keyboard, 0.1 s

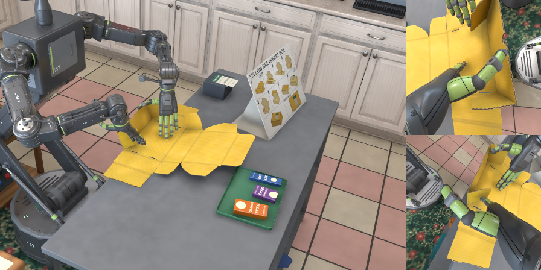R -223 1068 1361, -17 94 -30, 46 35 82, 90, tips 116 43 47, 26 143 97, 3 154 102, -18 145 97, -38 123 85. L -82 1085 1639, -5 87 48, -11 -49 87, 94, tips 116 -43 47, 27 -145 95, 4 -159 95, -18 -145 97, -38 -123 85. Base. Camera 1946, 5 58 81, 100 -8 0

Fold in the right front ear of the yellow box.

R> a3 f5 w13 q2 z2 L> x2
